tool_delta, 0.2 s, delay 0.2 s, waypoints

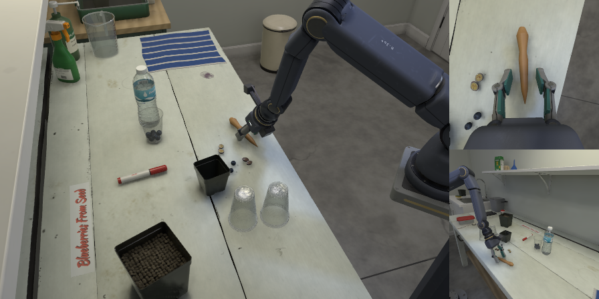R 72 750 906, -29 84 47, 85 0 52, 46. Camera 771, 0 67 74, 100 0 0

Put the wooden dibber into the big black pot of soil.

R542495527500457499500
